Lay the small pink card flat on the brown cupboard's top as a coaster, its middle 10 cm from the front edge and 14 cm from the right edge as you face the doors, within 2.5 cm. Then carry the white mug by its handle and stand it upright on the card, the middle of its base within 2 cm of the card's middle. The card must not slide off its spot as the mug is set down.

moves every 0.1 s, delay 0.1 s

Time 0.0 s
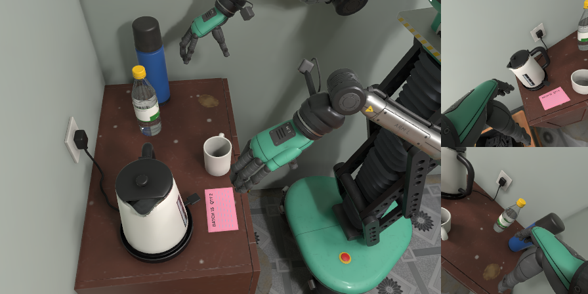C551 R491657462500600500403500476096t515488623i521606624m504606625r487607622l472604602e591629497 L524642350500600499597500525096t515512623i521394624m504394625r487393622l472396602e625624340

hold
Lt507496501i500497499m500499500
Lt537474501i501491496m500491499r500496499
Lt557443487i503475486m500478495r499487495l497496497
Lt549419466i505470479m500462483r497472485l494491493
Lt509414453i504473478m500465480r496470480l490484486
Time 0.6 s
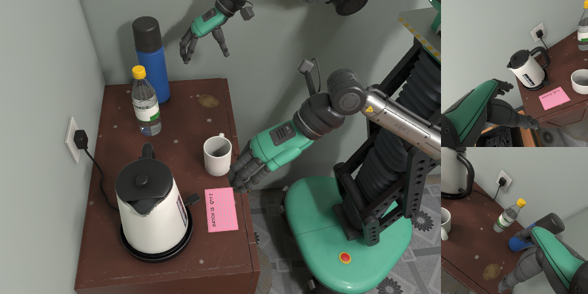C551 R491657462500600500403500475096t515488623i521606624m504606625r487607622l472604602e591629497 L524642350500600499597500525081t566473618i523378616m504377622r487383618l470394602e625624340

Lt485441465i503485485m500479484l491484485
Lt480470482i501495495m501492492r498491492l495493493
Lt488490494i501497497m501500499l498498497
Lt494502505i501506505m500529517r500512510l499502501
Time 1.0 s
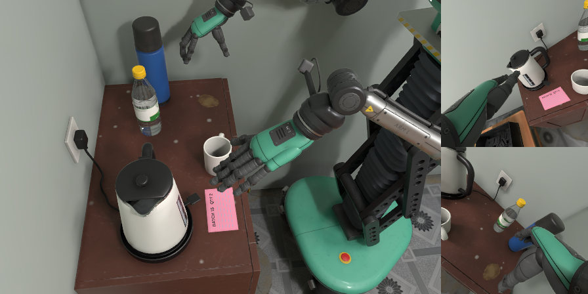C551 R491657462500600500403500475096t515488623i521606624m504606625r487607622l472604602e591629497 L524642350500600499597500525029t561400576i526361602m504350606r483357600l462381591e625624340

Lt491511513i502518514m500583513r503556522l502525513
Lt485518517i502525517m501605472r506596495l511566504
Lt479516511i502518511m501573442r506585451l516576470
Lt483510506i501511505r502543440l511548450
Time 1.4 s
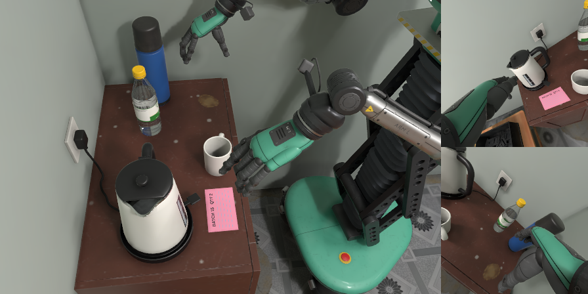C551 R491657462500600500403500475096t515488623i521606624m504606625r487607622l472604602e591629497 L524642350500600499597500525000t542415593i529384619m505459588r489455596l471451594e625624340

Lt491504499i500506503r501508464
Lt498503501m500500493r501500489l502499485
Lt500504502m500499495r500500496l501499495
Lt500503501i500501500
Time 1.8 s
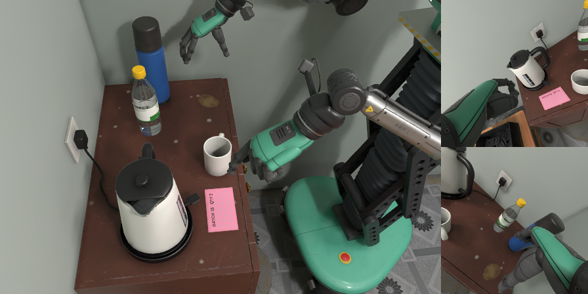C551 R491657462500600500403500475096t515488623i521606624m504606625r487607622l472604602e591629497 L524642350500600499597500525000t533419594i529389621m505461567r490463560l478463556e625624340

Ri501500500r500489501l500498501 Lm500499498
Ri502500500m501500500r500458494l502476507
Ri502500500m502500500r502437467l506446496
Rm502500500r503451448l507440468
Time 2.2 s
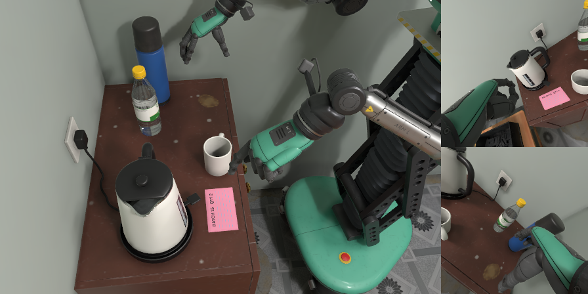C551 R491657462500600500403500475096t515488623i523605624m505606625r487575620l473588608e591629497 L524642350500600499597500525000t533422594i529390621m505460564r490462558l478462554e625624340

Rl505463455
Rl501490466
Rl500500486
Rr500500498l500502495
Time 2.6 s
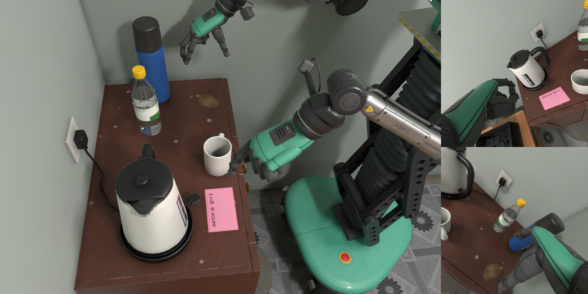C551 R491657462500600500403500475096t515488623i523606624m506606625r490540571l478538564e591629497 L524642350500600499597500525000t533422594i529390621m505460564r490462558l478462554e625624340

Rr500501496l500501497e497496510
R500499500e493490525
Rr500500498e490484533
R499500502500500500500r500500499
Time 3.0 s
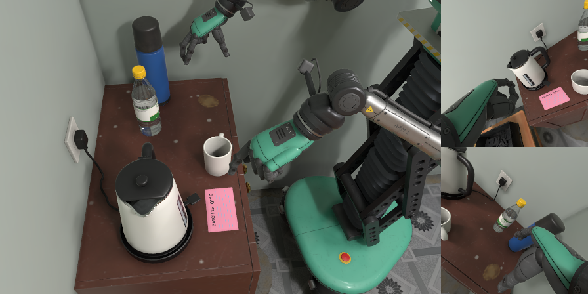C551 R492657460500600500403500475096t515488623i523606624m506606625r490540567l478539560e590627501 L524642350500600500597500525000t533422594i529390621m505460564r490462558l478462554e626624340

hold
R500501501
hold
hold
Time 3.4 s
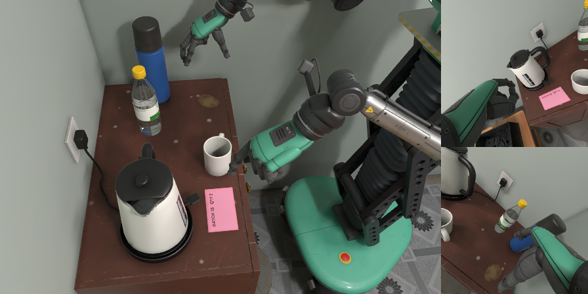C551 R491657460500600499403500475096t515488623i523606624m506606625r490540566l478539560e590628501 L524642350500600500597500525000t533422594i529390621m505460564r490462558l478462554e625624340

R503495497500503500500t500501500i500497501m500499500
R506489492500505500500t500506501i500490501m500493500
R510483484500509501500t500512501i500486501m500488500
R514477477500512501500t500514501i500488500m500488500
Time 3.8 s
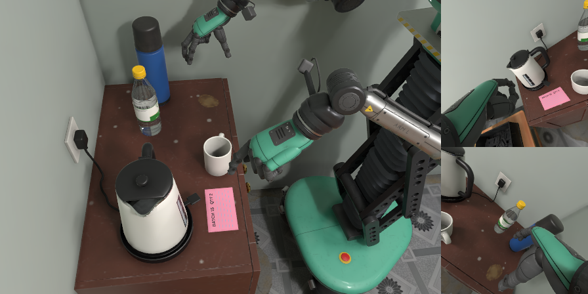C551 R494653457500600499401499483088t515494624i523595626m506599625r490540566l478539560e591629498 L524642351500600499597500525000t533422594i529390621m505460564r490462558l478462554e625624340

R517472472500514501500t500511500i501489500m500488500
R518469469500515501500t500510500i501489500m500488500
R518468469500516501500t500512500i500489500m500488500e490498479
R518468470500516500500t500513500i500489500m500488500e484494484
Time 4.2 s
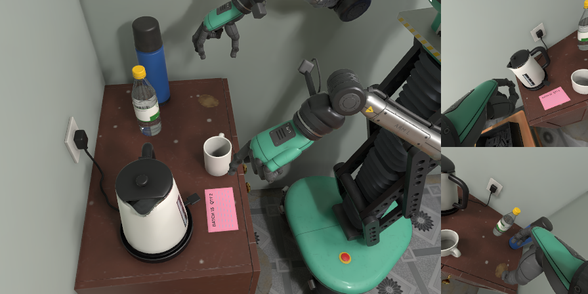C551 R501641444498600499400498505058t515509624i524581626m506584625r490540566l478539560e590630489 L524642350500600499597500525000t533422594i529390621m505460564r490462558l478462554e625624340

R517470472500515500500t500511500i500488500m500488500e480490488
R515474475500513500500t500510500i500487500m500488500e478488491
R511480481500510500500t500509500i500494500m500488500e480489494
R508488488500507500500t500510500i500494500m500495500e487493494
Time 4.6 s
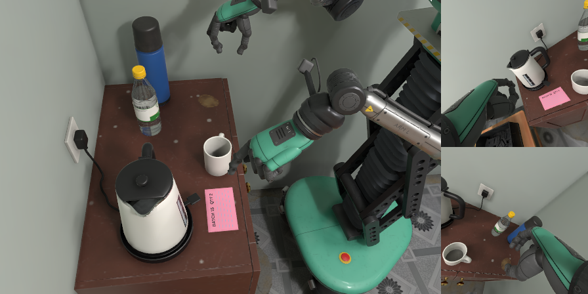C551 R508630434496600499403497525030t515523625i524567626m506568626r490540566l478539560e582625485 L524642350500600499597500525000t533422594i529390621m505460564r490462558l478462554e625623340

R504494494t500503500m500495500
Rt500504500
Rt500503499i500498499m500498499l501500499
Rt500508498i499496498m500496498r500500498l501500498
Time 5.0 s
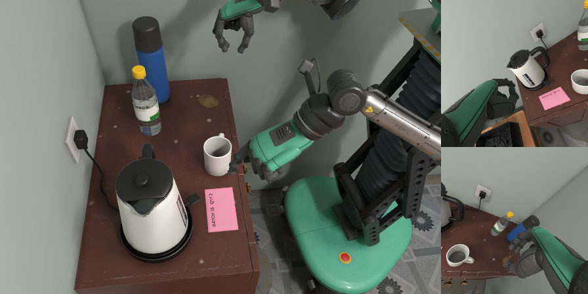C551 R509628432496600499404497527019t515529624i524563625m506563625r490540566l479539560e580624484 L524642350500600499597500525000t533422594i529390621m505460564r490462558l478462554e625624340

R500500500500500500500t500502500i500501500m501500500r499500500l501500500
R502500499497503503500i500502501m500501501r500500501 L499500501500502501500
R503500498494506506500r500500501l500500501 L499499501500504501500
R504500497492508508500 L499499501500505501500
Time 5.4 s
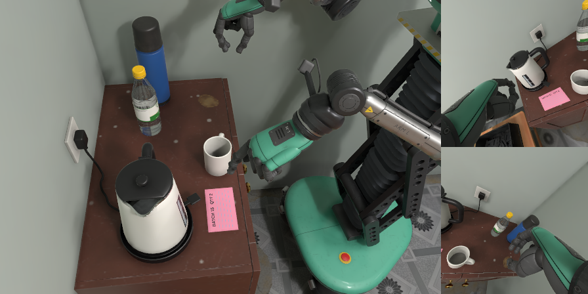C551 R509628432492600495405494532018t515531624i524563626m506563625r490540566l479539560e582626484 L523642351499600499597501522000t533422594i529390621m505460564r490462558l478462554e626624340

R504500497490509510500 L498499502501507502500
R504500496489510511500e514507508 L497499502501508503500
R505500496490510511500e512505509 L497499502500508503500
R505500496490509510500e511505509 L497500502500509503500
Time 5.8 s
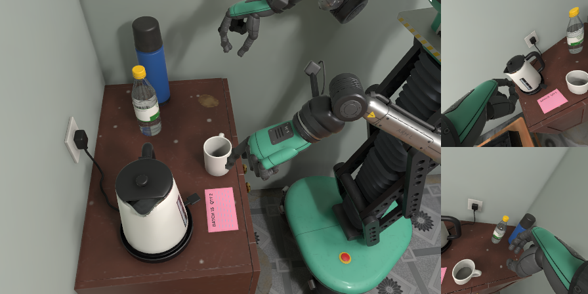C551 R510628430475595483413486546018t515531624i524563626m506563625r490540566l479539560e588629487 L522642351495600500599505512000t533422594i529390621m505460564r490462558l478462554e627623338

R504501496489509510500e512506507 L496500502501509503500
R504501496489510510500 L496499502501509503500
R505502496489510510500 L497499502501508503500
R504501496489510511500 L497499502501508502500
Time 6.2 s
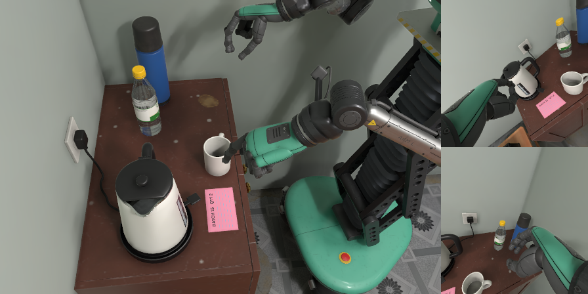C551 R512628428458587472423482561018t515531624i524563626m506563625r490540566l479539560e594632488 L520642352491600502600509498000t533422594i529390621m505460564r490462558l478462554e627622337

R504501496489509511500 L497499502500509502500
R504501495489509510500 L497499502500509503500
R504502496489509510500e507501503 L497499503501509503500
R504502496489509510500e501499507 L497499502501508503500
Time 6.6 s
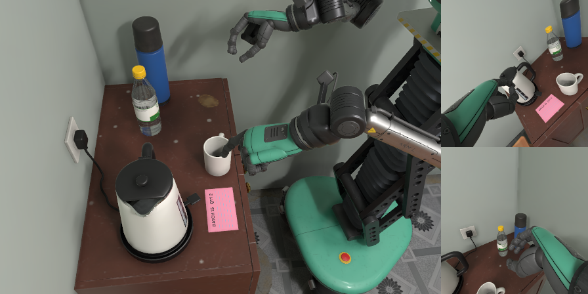C551 R513628425442574466435482574018t515531624i524563626m506563625r490540566l479539560e600634488 L519641354488599504598512485000t533422594i529390621m505460564r490462558l478462554e627621335

R503502496488509510500e503500503 L496499502501508503500
R503502496488509510500 L496500502500509502500
R504502495488509510500 L497500502500509502500
R504502495488509509500e503501497 L497500502501509503500
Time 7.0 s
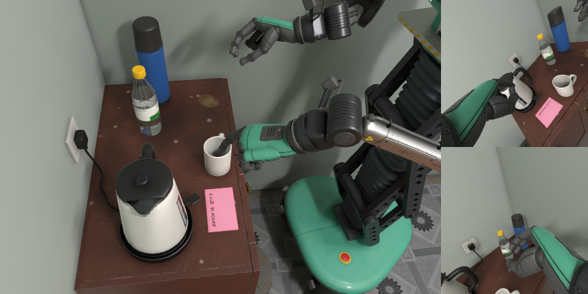C551 R513629424427557463448488585018t515531624i524563626m506563625r490540566l479539560e603634488 L517641354485599506595516473000t533422594i529390621m505460564r490462558l478462554e627620334

R503502495488509509500e496499500 L497499502501509503500
R502502496488509510500e499500497 L497499502501509503500
R503502496488509510500e504502493 L496499503501508502500
R503502495488508510500 L496499502500508502500
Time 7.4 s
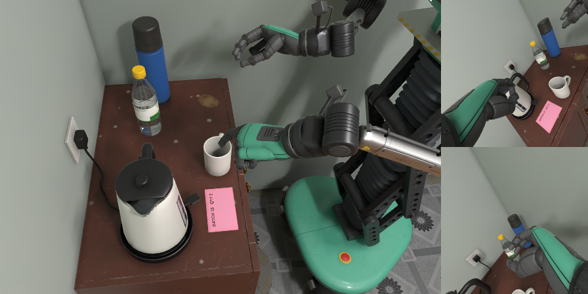C551 R514629422415539465461497592018t515531624i524563626m506563625r490540566l479539560e603634487 L515641355482598509590520461000t533422594i529390621m505460564r490462558l478462554e626619333

R503502495488508510500 L497499502500508503500
R503502495490508508500 L498499502501506502500
R502501496492506507500 L499500501501504501500
R501500498495503504500
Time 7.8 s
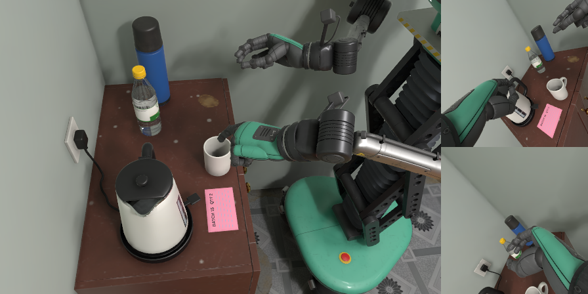C551 R515629420407523470471507596018t515531624i524563626m506563625r490540566l479539560e605635482 L514641356481597511585522453000t533422594i529390621m505460564r490462558l478462554e624618333

hold
hold
hold
hold
R500501500 L500501500
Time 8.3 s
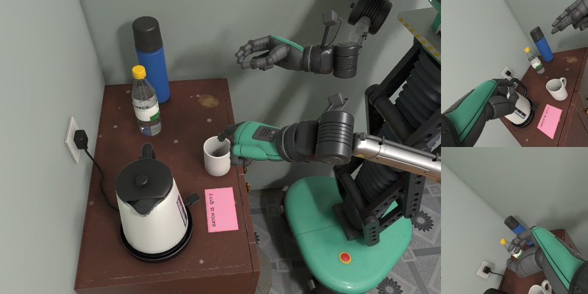C551 R515629420407522471472509596018t515531624i524563626m506563625r490540566l479539560e605635481 L514641356481597511585523452000t533422594i529390621m505460564r490462558l478462554e624618333

R500504500e499504500 L500504500e500502498
R500509500e499509500 L500509500e500507497
R500514500e499515500 L500514500e500513498
R500517500e500519499 L500517500e500518498
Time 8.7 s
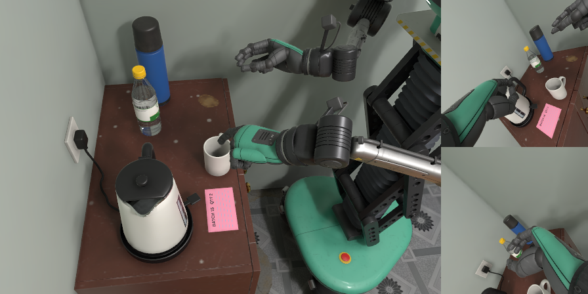C551 R515633420407522471472508596018t515531624i524563626m506563625r490540566l479539560e605638482 L514645356481597511585522452000t533422594i529390621m505460564r490462558l478462554e624621332

R500521500e500522499 L500521500e500520498
R500525500e500523500 L500525500e500522498
R500526500e500523500 L500525500e500522499
R500524500e500522500 L500524500e500522499
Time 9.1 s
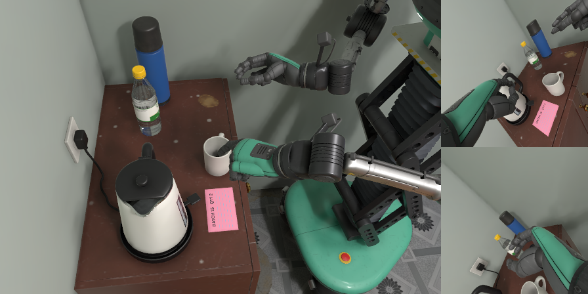C551 R515644420407522471472508596018t515531624i524563626m506563625r490540566l479539560e605648482 L514656356481597511585522452000t533422594i529390621m505460564r490462558l478462554e625630332

R500521500e500521500 L500522500e500521498
R500518500e499521499 L500519500e499520498
R500519500e499521499 L500519500e499521498
R500519500e499522500 L500519500e499521498
